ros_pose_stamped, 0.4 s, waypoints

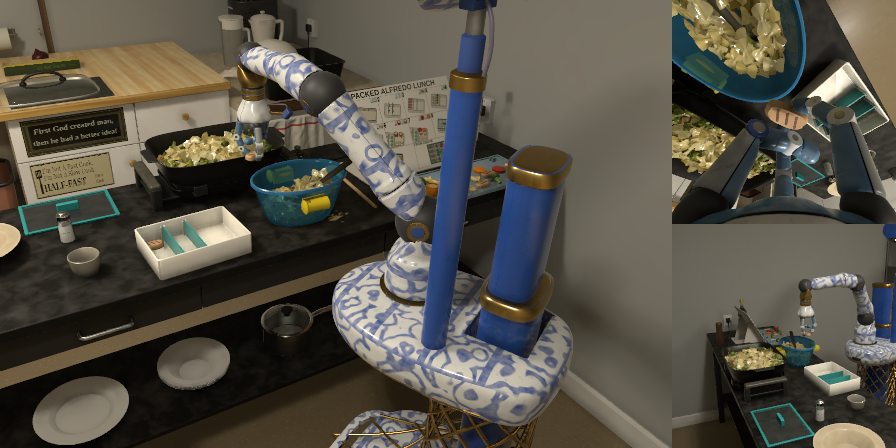R 587 -78 1053, -1 0 -100, 17 98 0, 33, tips 0 28 102, 18 10 147, -22 11 148. Base. Camera -399 1054 1690, 47 -73 -50, -83 -55 2
pose: {position: {x: 0.5866, y: -0.0777, z: 1.0533}, orientation: {x: -0.087, y: -0.996, z: 0.000, w: 0.005}}
gripper: {position: 0.0333}
thumb: {thumb_x: 0.0000, thumb_y: 0.0283, thumb_z: 0.1018}
index: {index_x: 0.0184, index_y: 0.0099, index_z: 0.1475}
middle: {middle_x: -0.0219, middle_y: 0.0114, middle_z: 0.1484}
base: {forward: 0.0000, left: 0.0000, turn_left: 0.000}

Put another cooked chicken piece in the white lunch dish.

pose: {position: {x: 0.5858, y: -0.0785, z: 1.0537}, orientation: {x: -0.087, y: -0.996, z: -0.001, w: 0.004}}
gripper: {position: 0.0184}
thumb: {thumb_x: 0.0000, thumb_y: 0.0282, thumb_z: 0.1018}
index: {index_x: 0.0147, index_y: 0.0093, index_z: 0.1460}
middle: {middle_x: -0.0183, middle_y: 0.0103, middle_z: 0.1476}
base: {forward: 0.0166, left: 0.0821, turn_left: 0.123}
